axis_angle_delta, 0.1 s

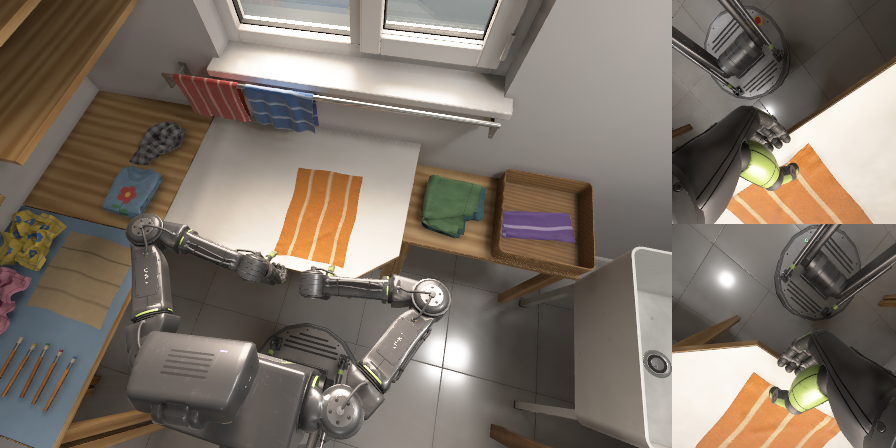R 377 -88 839, 77 1 -64, -64 1 -77, 30, tips 15 24 124, 21 70 125, 4 69 125, -13 70 121, -28 72 109. L 380 107 840, 77 0 -64, 64 0 77, 30, tips 15 -24 124, 21 -69 125, 4 -69 125, -13 -69 122, -27 -72 109. Base. Camera 142 -238 1887, 36 16 -92, 25 -97 -7

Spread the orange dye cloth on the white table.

right position: 0.0 0.0 0.0; rotation: -0.07 0.93 0.36 0.1; gripper: 3.2; thumb: 0.0 -0.3 0.0; index: 0.0 0.3 0.0; middle: 0.0 0.3 0.0; ring: 0.0 0.3 0.0; little: 0.0 0.3 0.0
left position: 0.0 0.0 0.0; rotation: 0.47 0.86 0.19 0.1; gripper: 3.3; thumb: 0.0 0.3 0.0; index: 0.0 -0.4 0.0; middle: 0.0 -0.4 0.0; ring: 0.0 -0.4 0.0; little: 0.0 -0.3 0.0
base: 0.0 0.0 0.0
